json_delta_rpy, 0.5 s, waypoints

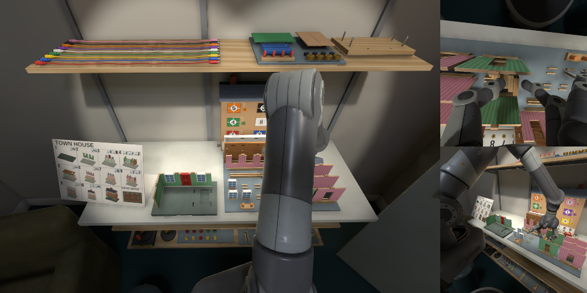R 450 -340 113, 1 5 -100, 25 97 5, 32, tips 0 -29 175, 30 122 159, 0 26 178, -30 123 159. Base. Camera 19 132 889, 68 -21 -70, -30 -96 0

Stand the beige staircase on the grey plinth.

{"arm": {"position": {"x": -0.2, "y": 0.2, "z": 0.4}, "rotation": {"roll": 0.0, "pitch": -0.1, "yaw": 0.0}, "grip": 0.15, "thumb": {"thumb_x": 0.0, "thumb_y": 4.0, "thumb_z": 0.0}, "index": {"index_x": 0.0, "index_y": 2.0, "index_z": -2.0}, "middle": {"middle_x": 0.0, "middle_y": -5.5, "middle_z": 0.0}, "ring": {"ring_x": 0.0, "ring_y": 2.4, "ring_z": -2.3}}, "base": {"forward": -0.1, "left": 0.0, "turn_left": 0.0}}
